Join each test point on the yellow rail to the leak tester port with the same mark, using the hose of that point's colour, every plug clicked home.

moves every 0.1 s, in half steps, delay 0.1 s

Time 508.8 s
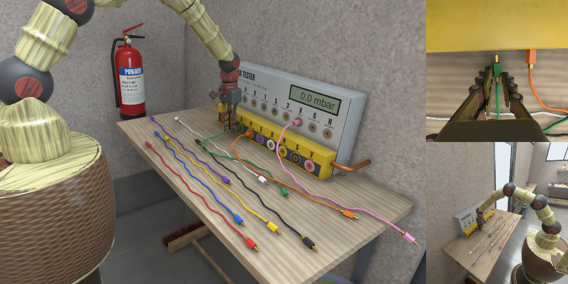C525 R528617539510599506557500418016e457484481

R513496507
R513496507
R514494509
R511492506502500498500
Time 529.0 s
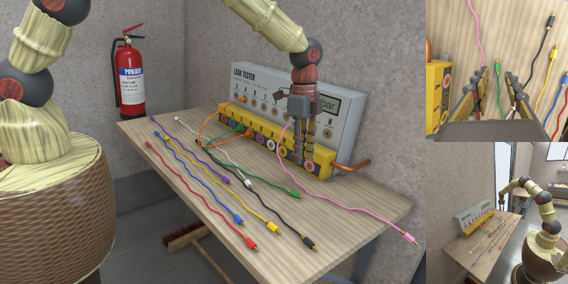C525 R571594437511599490432500427030e471475434

hold
hold
R495522503
R490552506
R488584510500498502500
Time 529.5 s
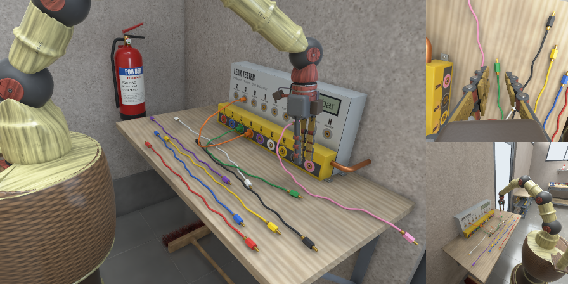C525 R571595437511599490432500427030e472476434

R488596510
R488598508
R490584506
R493558503
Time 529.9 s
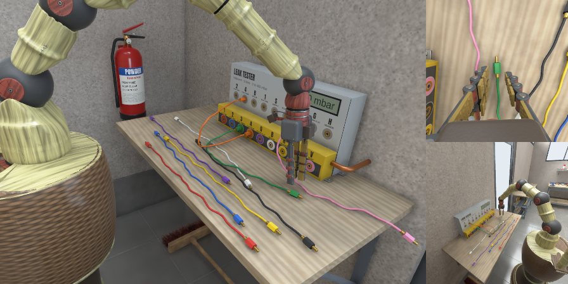C525 R569615439509599490433499426030e477485435

R496532501502498498500
R498510500
R496502499
hold
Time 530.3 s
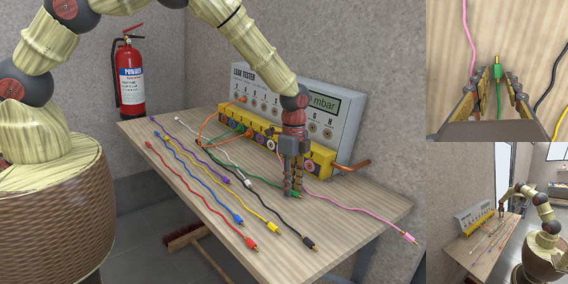C525 R568624439510599491433500426030e480489436

R496498501500500500470
hold
hold
hold
hold
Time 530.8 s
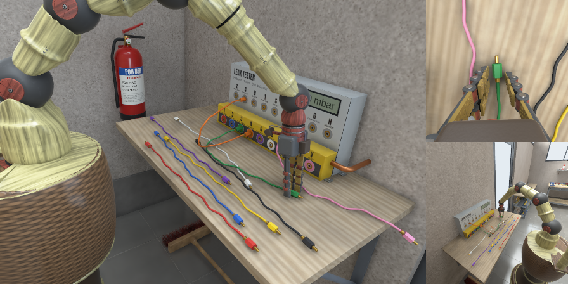C525 R568624439510599491433500426030e480489436

hold
hold
hold
hold
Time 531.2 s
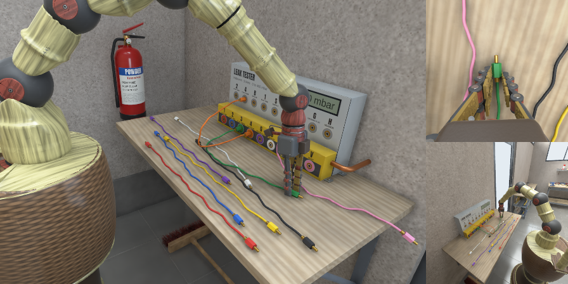C525 R568624440510599491433500426017e480489436

hold
R498496500
hold
hold
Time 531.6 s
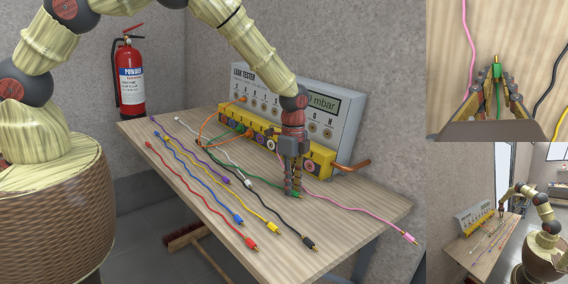C525 R568624440510599491433500426016e480489436

hold
R498468500500498500500
R498438500500494500500
R498404500500482500500
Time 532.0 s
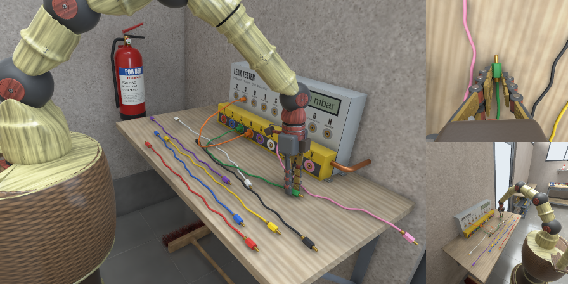C525 R569621440510599491434500425016e480489436

R496390499500470500500
R500380500500462500500
R498382502500460500500
R497388512500460502500
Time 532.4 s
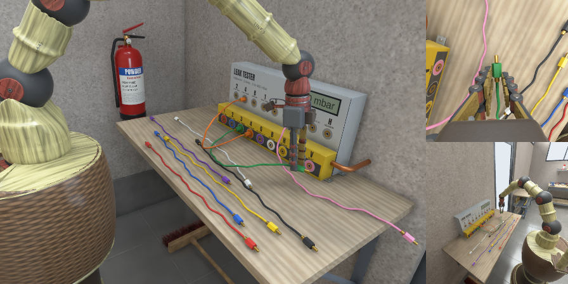C525 R568599440512599494452500412016e472477434

R496394528500460502500
R492422558500460502500
R490448586500460500500
R485476605500460500500
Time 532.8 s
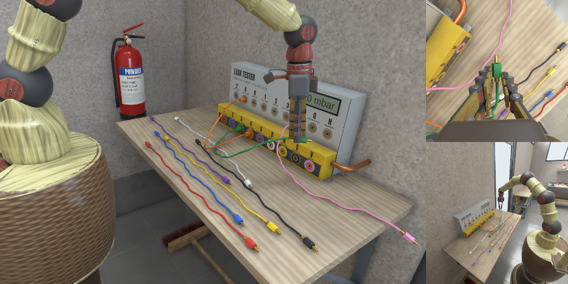C525 R567581448513599497478500402016e465468435

R486488612500460500500
R486496612500462500500
R486498612502462500500
R484500611502460500500
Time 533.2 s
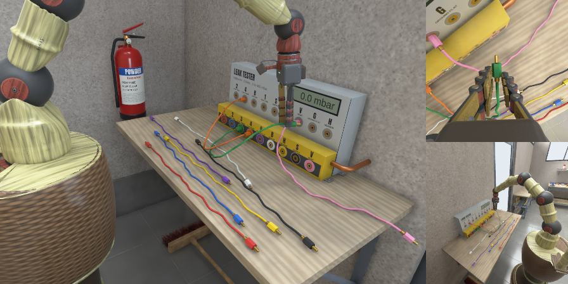C525 R565579471513599500506499400016e463468444

R484500611502460498500
R484500611502460498500
R487504608502462500500
R500518594502462500500
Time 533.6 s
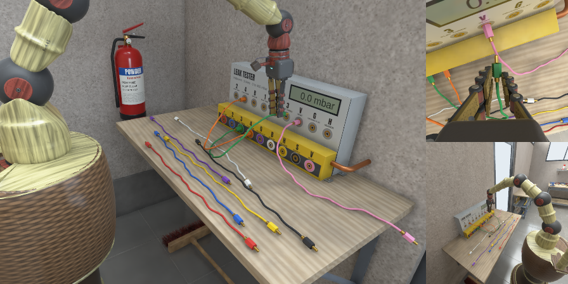C525 R562580494513599504534499406016e463471453

R510538576502462500500
R520550551502470500500
R521548527502482498500
R512528509500492498500
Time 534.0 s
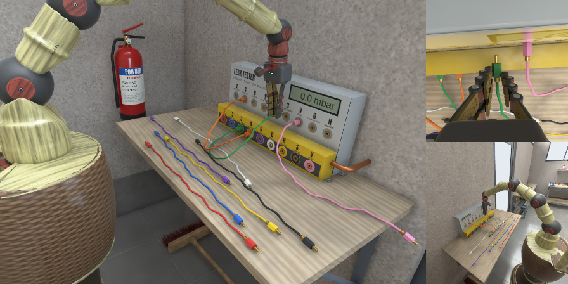C525 R565588508510599507555500417016e469479461

R502506500
hold
hold
hold
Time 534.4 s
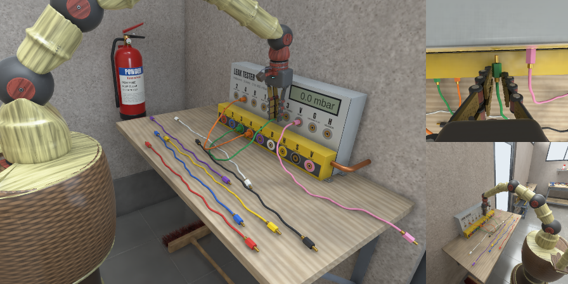C525 R566591509511599507557500418016e470482462

hold
R504496501500498500500
R507496504
R511496506500498500500
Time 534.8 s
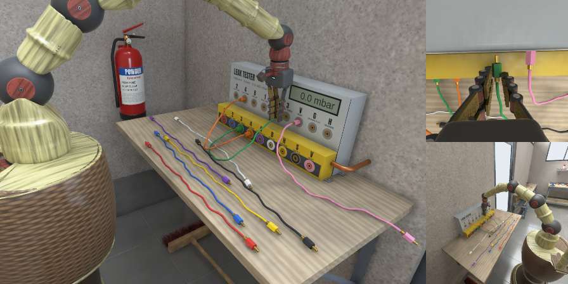C525 R567591509511599507558500419016e471483463

R510496508
R512494511
R514494511502500498500
hold
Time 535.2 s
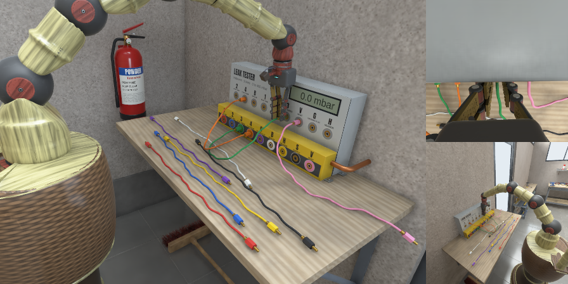C525 R570591511510599507559500419016e473486464

R509496506
R505496505501500496500
hold
hold
